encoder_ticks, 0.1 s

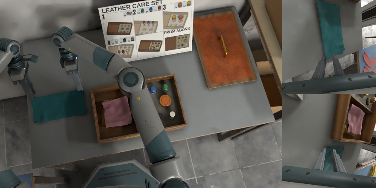R joints 94 -7 -94 45 -61 109 -37, 603 80 51, -50 -2 -86, -86 -3 50, 24. L joints 101 37 -107 74 120 -106 -51, 594 300 51, -50 -2 -87, -87 -3 50, 24. Torso joints 518. Base. Camera 145 -124 1264, 29 -6 -95, -17 -99 1
3112,1974,982,2558,1352,3285,1625,24,3198,2469,836,2895,3409,837,1468,24,518,0,0,2048

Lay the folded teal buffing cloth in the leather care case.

3134,1942,983,2485,1348,3317,1539,24,3251,2472,794,2908,3440,866,1512,24,518,0,0,2048
